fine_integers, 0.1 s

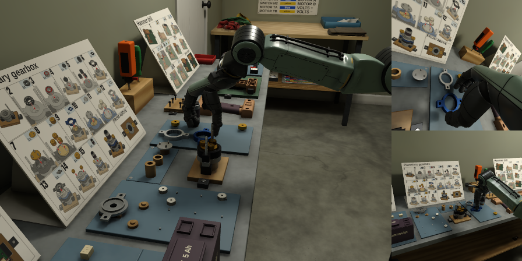R 547 -216 41, 0 0 -100, 50 -86 0, 64, tips 20 15 149, 30 98 150, 8 98 150, -13 48 80. Camera 753 659 437, -19 -89 -42, -98 21 0
54697,-21616,4094,-30309,-8209,57,6393,1979,1463,14862,3044,9756,14983,816,9776,14960,-1325,4840,7972

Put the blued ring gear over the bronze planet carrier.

54700,-21619,3484,-30302,-8205,61,6417,1977,1500,14860,3040,9765,14980,746,9765,15007,-1325,4815,8054
